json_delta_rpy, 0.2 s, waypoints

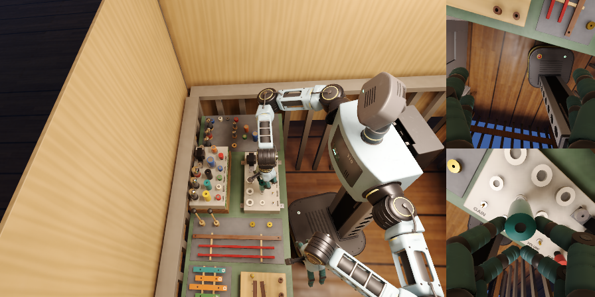R 385 -86 984, 0 0 -100, 40 -92 0, 26, tips 19 -21 131, 19 21 131, -19 7 126, -19 -8 127. L 340 301 1120, 0 0 -100, 0 -100 0, 112, tips 19 66 131, 19 -66 131, -19 -66 131, -19 66 131. Base. Camera 537 432 2176, 0 -53 -85, -97 19 -12

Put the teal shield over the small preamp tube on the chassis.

{"right": {"position": {"x": 0.6, "y": -0.1, "z": -16.6}, "grip": 0.10, "thumb": {"thumb_x": 0.0, "thumb_y": 9.3, "thumb_z": -2.4}, "index": {"index_x": 0.0, "index_y": -17.7, "index_z": -6.0}, "middle": {"middle_x": 0.0, "middle_y": -0.6, "middle_z": -0.5}, "ring": {"ring_x": 0.0, "ring_y": 0.6, "ring_z": -0.5}}, "left": {"position": {"x": 0.0, "y": -0.2, "z": 0.0}}, "base": {"forward": -0.1, "left": -0.1, "turn_left": 0.0}}
